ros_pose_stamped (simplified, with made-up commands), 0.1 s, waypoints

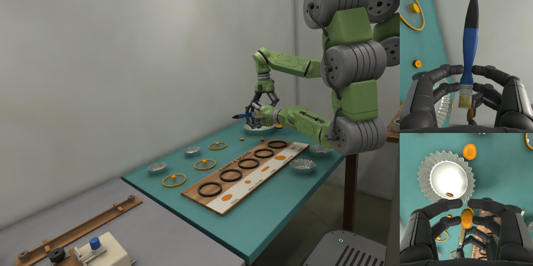R 481 -68 130, 0 0 -100, -99 -11 0, 7, tips 18 -13 128, 18 10 126, -18 18 129, -18 -17 129. L 498 52 135, 100 -8 -5, 5 -10 99, 10, tips 18 15 130, 18 -11 130, -18 -18 130, -18 19 130. Base. Camera -169 890 413, 75 -59 -30, -65 -74 -15
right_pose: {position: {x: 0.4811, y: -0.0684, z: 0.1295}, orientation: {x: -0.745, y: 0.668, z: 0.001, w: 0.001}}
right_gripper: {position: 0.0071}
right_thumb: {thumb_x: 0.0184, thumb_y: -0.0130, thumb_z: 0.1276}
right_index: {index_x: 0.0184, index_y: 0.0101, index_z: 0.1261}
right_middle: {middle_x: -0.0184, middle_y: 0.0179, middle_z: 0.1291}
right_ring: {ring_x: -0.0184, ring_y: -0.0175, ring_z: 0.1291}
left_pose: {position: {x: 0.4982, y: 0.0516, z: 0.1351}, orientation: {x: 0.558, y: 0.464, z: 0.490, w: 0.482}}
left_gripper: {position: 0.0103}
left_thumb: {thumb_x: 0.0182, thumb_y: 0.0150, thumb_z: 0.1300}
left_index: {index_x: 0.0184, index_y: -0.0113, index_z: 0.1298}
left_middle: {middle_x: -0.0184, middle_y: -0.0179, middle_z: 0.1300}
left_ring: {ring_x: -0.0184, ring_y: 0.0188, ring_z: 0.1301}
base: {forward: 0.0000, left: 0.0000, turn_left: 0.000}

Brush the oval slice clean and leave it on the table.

right_pose: {position: {x: 0.4815, y: -0.0691, z: 0.1292}, orientation: {x: -0.745, y: 0.668, z: 0.001, w: 0.001}}
right_gripper: {position: 0.0065}
right_thumb: {thumb_x: 0.0184, thumb_y: -0.0135, thumb_z: 0.1272}
right_index: {index_x: 0.0184, index_y: 0.0104, index_z: 0.1259}
right_middle: {middle_x: -0.0184, middle_y: 0.0107, middle_z: 0.1255}
right_ring: {ring_x: -0.0184, ring_y: -0.0102, ring_z: 0.1257}
left_pose: {position: {x: 0.4958, y: 0.0276, z: 0.1210}, orientation: {x: 0.547, y: 0.480, z: 0.477, w: 0.492}}
left_gripper: {position: 0.0000}
left_thumb: {thumb_x: 0.0184, thumb_y: 0.0102, thumb_z: 0.1272}
left_index: {index_x: 0.0164, index_y: -0.0012, index_z: 0.1237}
left_middle: {middle_x: -0.0214, middle_y: -0.0098, middle_z: 0.1265}
left_ring: {ring_x: -0.0214, ring_y: 0.0088, ring_z: 0.1261}
base: {forward: 0.0000, left: -0.0002, turn_left: 0.000}
